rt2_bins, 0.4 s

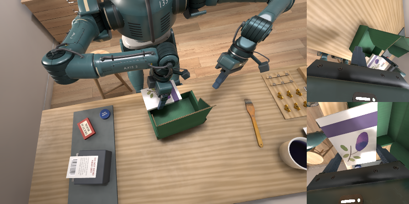R 400 -51 123, 9 -25 -96, 100 7 7, 99. L 439 180 158, 27 -42 -87, 31 -82 49, 0. Base. Camera 670 -79 680, -40 2 -91, 24 97 -9

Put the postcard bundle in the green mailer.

0 172 150 114 128 128 129 38 128 128 128 128 128 128 254 128 128 128
